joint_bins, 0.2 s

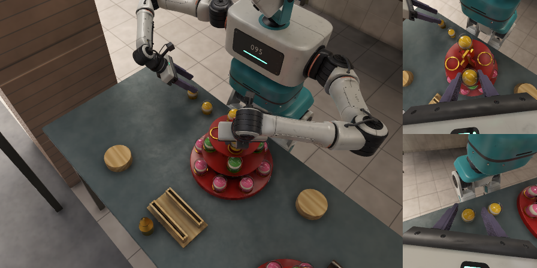R joints 84 75 -97 120 -55 91 -105, 219 -240 864, -58 38 -72, 54 84 0, 70. L joints 106 41 -91 91 -52 98 -84, 407 141 1006, -33 -29 -90, -67 75 0, 48. Torso joints 294. Base. Camera 914 458 1832, -44 -40 -80, -68 73 0

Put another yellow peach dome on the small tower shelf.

119 126 124 126 120 120 122 139 126 128 127 129 126 126 127 91 128 128 128 128
